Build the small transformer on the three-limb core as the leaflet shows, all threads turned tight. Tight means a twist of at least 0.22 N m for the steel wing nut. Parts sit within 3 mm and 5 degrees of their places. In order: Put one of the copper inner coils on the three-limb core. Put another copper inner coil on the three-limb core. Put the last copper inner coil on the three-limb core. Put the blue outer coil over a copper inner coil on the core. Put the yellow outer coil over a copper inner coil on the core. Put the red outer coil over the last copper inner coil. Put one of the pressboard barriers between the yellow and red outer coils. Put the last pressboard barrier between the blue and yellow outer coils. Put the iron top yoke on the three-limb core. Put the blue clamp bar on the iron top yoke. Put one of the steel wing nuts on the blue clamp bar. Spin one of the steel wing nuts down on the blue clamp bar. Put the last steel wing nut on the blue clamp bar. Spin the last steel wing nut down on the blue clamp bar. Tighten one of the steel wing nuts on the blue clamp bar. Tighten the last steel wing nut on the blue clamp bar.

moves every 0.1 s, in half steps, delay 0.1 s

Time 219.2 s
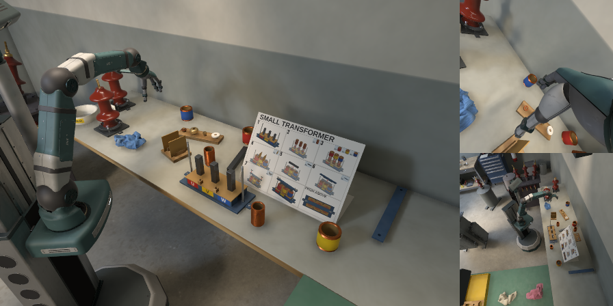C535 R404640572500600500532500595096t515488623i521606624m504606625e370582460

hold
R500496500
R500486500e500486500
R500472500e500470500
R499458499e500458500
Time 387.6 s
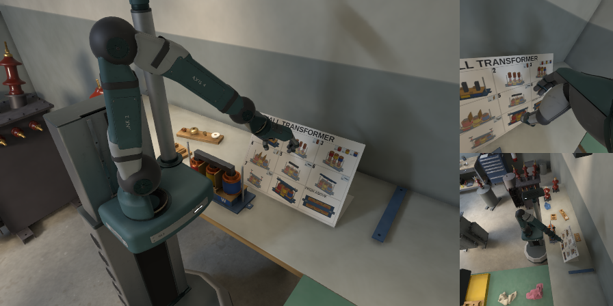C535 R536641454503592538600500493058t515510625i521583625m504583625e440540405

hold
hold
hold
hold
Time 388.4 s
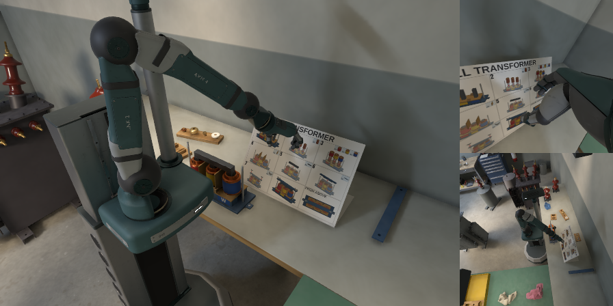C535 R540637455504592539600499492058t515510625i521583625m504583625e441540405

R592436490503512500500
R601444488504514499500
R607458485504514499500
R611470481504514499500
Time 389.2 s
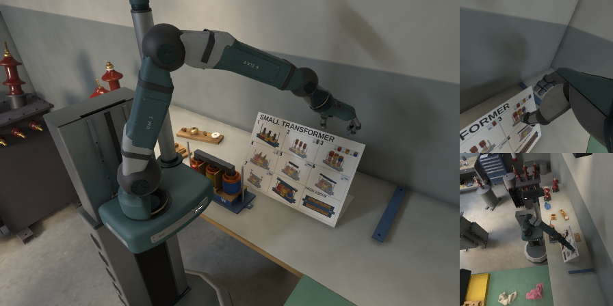C535 R582621449512590542596500472058t515510625i521583625m504583625e464545411

R608512457503516497500
R605526454506516497500
R596546454504514496500
R586564458503512497500
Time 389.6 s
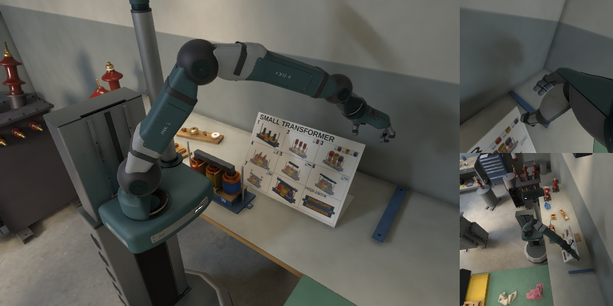C535 R605625441517588543593501462058t515510625i521583625m504583625e482554411

R571582464503510497500
R556598469503508497500
R543606473502506496500
R536610477501506499500
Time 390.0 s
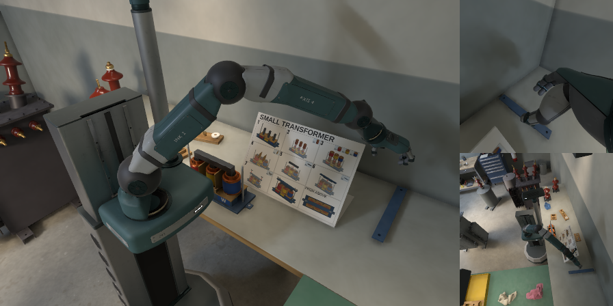C535 R620645433521588544590500456058t515510625i521583625m504583625e499569411

R533612477501506499500
R533612477
R533610477500504497500
R532602478501504499500
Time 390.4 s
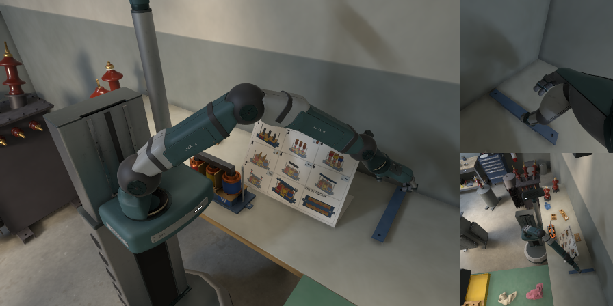C535 R626665430522587543589500454058t515510625i521583625m504583625e507580410

R523582481501504499500
R516558485501504499500
R507530490
hold
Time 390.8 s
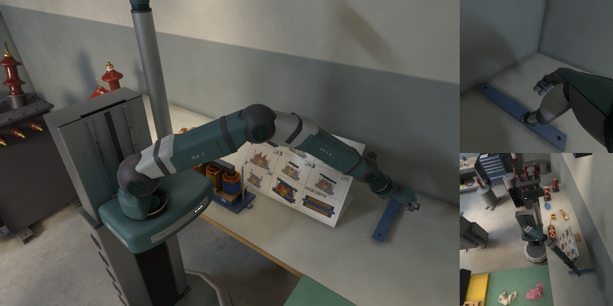C535 R630681426524587544587500451058t515510625i521583625m504583625e514593409

hold
hold
hold
R504512507
R508526514500498500500
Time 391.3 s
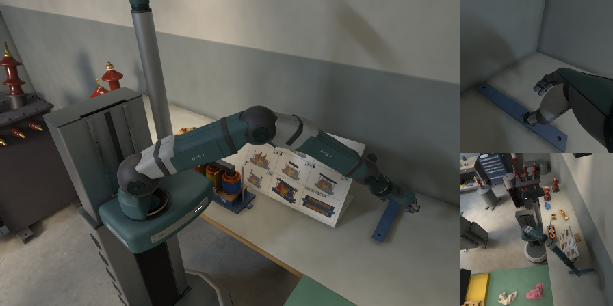C535 R631681426524587544587500451058t515510625i521583625m504583625e515594409

R513548523500496500500
R518562527500496500500
R519568532500496500500
R517560530500496500500
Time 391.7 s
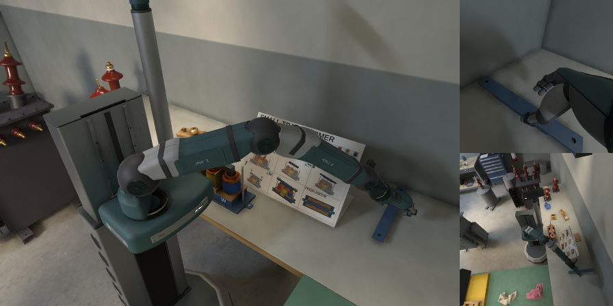C535 R634692431523587544588501453058t515510625i521583625m504583625e517603411

R512544522
R507530513500498497500
R504514507
hold
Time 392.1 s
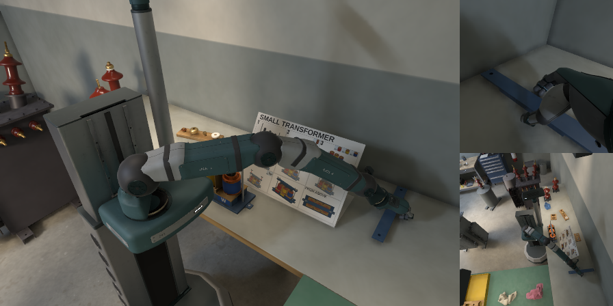C535 R636700435523587545589500455058t515510625i521583625m504583625e520615413

R499502501
Rm501501501
hold
Rt500506500i500495501m500496501
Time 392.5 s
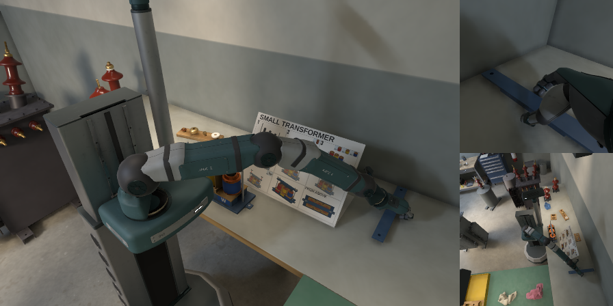C535 R636701436523587545589499455058t515510625i521583625m504583625e520615413

Rt500505500i500495500m500495500
Ri500495500
Rt500504500i500495500m500494500
Rt500504500i500495500
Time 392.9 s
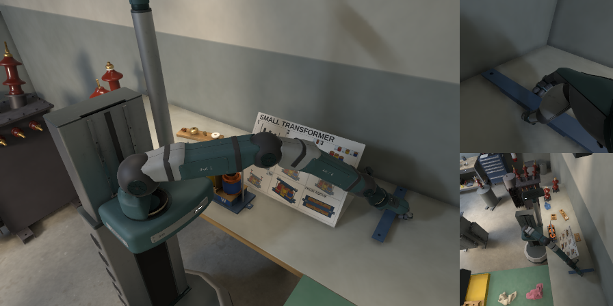C535 R636701435523587545589499455048t516515625i521578625m505579625e520615413

Ri500495500m499495500
Rt499504500i500495500m499495500
Rt499504500i500495500m499494500
Rt500505500i501500500
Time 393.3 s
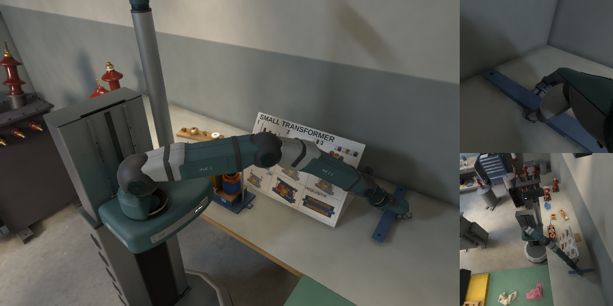C535 R636700435523587545589499455039t515520625i521573626m504574625e520615413

Rt500505500m500495500
R499502501t500505500i500501500m500494500
Rt500500499
Rt500505499i500496499m500498499
Rt501515496i500490498m500496498
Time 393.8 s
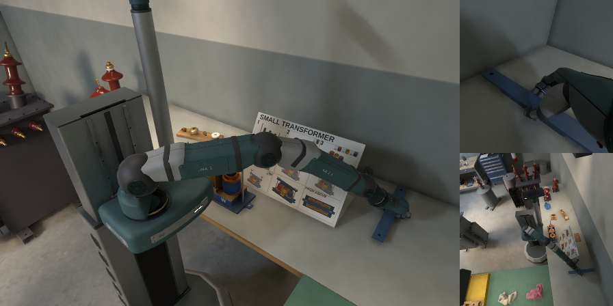C535 R636700435523587544589499455034t515523624i521573625m504570626e520615413

Rt502524493i500485496m500493497
Rt502525492i499484496m500492497
Rt502524493
Rt501517496i499489498m500494499
Rt501519495i500488497m500494498
Rt501521494i500486497m500493498
Rt501524493i500484497m500492498
R499498501
R501480501i499484496
R501458501t501520494i499486496
